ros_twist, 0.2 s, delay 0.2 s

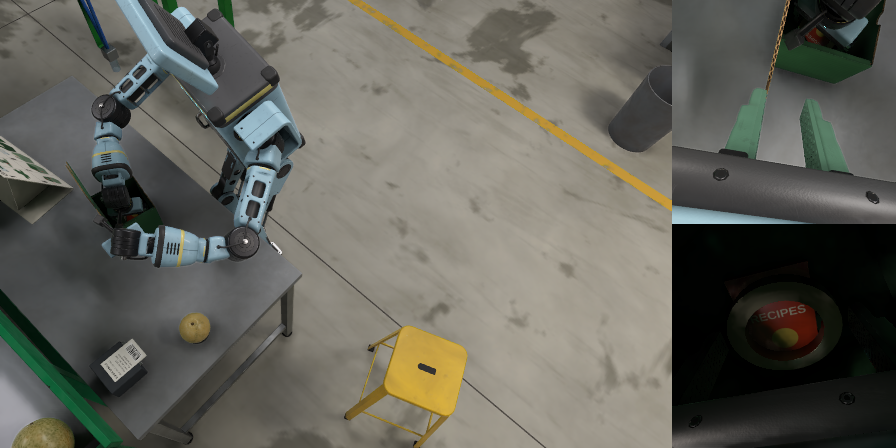R 467 -3 27, -8 -17 -98, 91 -42 0, 101. L 537 208 277, 0 -58 -82, -100 -5 3, 30. Base. Camera 527 1043 1647, -35 -31 -88, -78 62 9

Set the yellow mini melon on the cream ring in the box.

right_twist: {linear: {x: 0.009, y: 0.004, z: 0.159}, angular: {x: 0.25, y: -0.13, z: 0.00}}
right_gripper: {position: 0.101}
left_twist: {linear: {x: -0.001, y: 0.063, z: -0.029}, angular: {x: 0.10, y: 0.17, z: 0.50}}
left_gripper: {position: 0.070}
cmd_vel: {linear: {x: 0.000, y: 0.000}, angular: {z: 0.00}}
